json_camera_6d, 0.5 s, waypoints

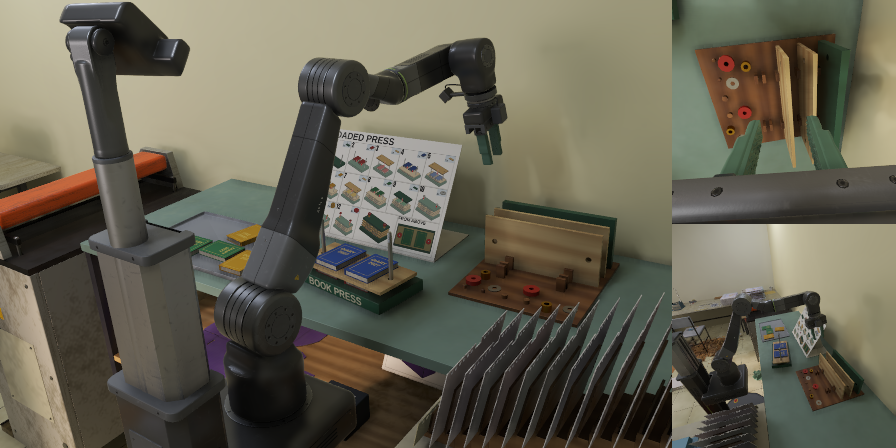R 349 -155 1517, 27 87 41, 56 -48 67, 42. Base. Camera 760, -7 -92 -39
{"arm": {"position": [0.349, -0.155, 1.517], "rotation": [-0.784, -0.045, 0.619, 0.559, -0.485, 0.673], "gripper": 0.042}, "base": [0.000, 0.000, 0.000]}

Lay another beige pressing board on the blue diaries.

{"arm": {"position": [0.461, -0.027, 1.533], "rotation": [-0.813, -0.168, 0.558, 0.577, -0.361, 0.733], "gripper": 0.043}, "base": [0.000, 0.000, 0.000]}
